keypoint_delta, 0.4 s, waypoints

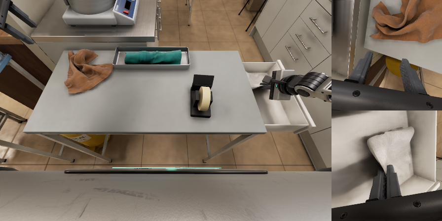R 442 498 392, 0 79 61, 0 -61 79, 3. L -430 268 423, 7 95 31, 0 31 -95, 50. Base. Head 0 62. Camera 1250, 0 88 47, 100 0 0

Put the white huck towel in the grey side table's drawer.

R498495437501529435501545433 L500500500 E501499
